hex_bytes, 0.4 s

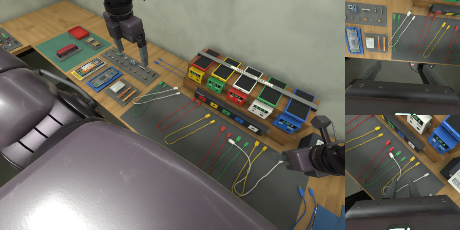R 351 468 135, -6 94 34, 98 0 18, 28. L -136 313 427, 0 100 0, 78 0 -63, 110. Base. Camera 1473, 0 85 52, 100 0 0

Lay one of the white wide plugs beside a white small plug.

A7F697B8299A8083D2BDE8097FD804800800800000800800800
